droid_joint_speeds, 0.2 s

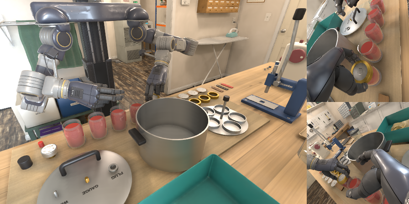R joints 64 36 -56 104 95 -75 27, 445 -110 191, -25 91 -34, 96 27 0, 79, tips 15 0 124, 23 94 125, 6 94 125, -10 40 66, -21 39 60. L joints 49 76 -84 112 74 -65 8, 436 75 104, 0 1 -100, -58 81 1, 57, tips 16 -12 124, 24 -84 125, 6 -83 125, -10 -41 57, -22 -41 52. Torso joints 589. Base. Camera 966 -279 450, -72 48 -50, 55 83 0

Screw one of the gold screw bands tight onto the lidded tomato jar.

[-0.39, -0.19, -0.31, 0.32, -0.58, 0.54, 0.42, 0.17, 0.000, 0.000, 0.000, 0.000, 0.000, 0.000, 0.000, 0.000, 0.000, 0.000, 0.000, 0.000, 0.000, 0.000, 0.000, -0.07, 0.31, 0.36, 0.10, 0.23, -0.25, 0.35, 0.56, 0.000, 0.000, 0.000, 0.000, 0.000, 0.000, 0.000, 0.000, 0.000, 0.000, 0.000, 0.000, 0.000, 0.000, 0.000, 0.001, 0.000, 0.000, 0.00]
